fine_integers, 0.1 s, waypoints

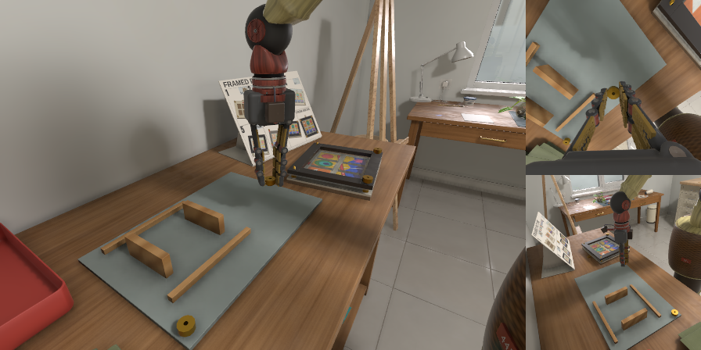R 616 -176 957, -1 1 -100, -87 -50 0, 23. Base. Camera 490 336 1218, 24 -86 -44, -97 -26 -1
61558,-17644,95694,-27118,15722,193,2317,0,0,0

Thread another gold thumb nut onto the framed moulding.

58714,-34581,94850,-27346,15494,189,1857,-22,14,-2
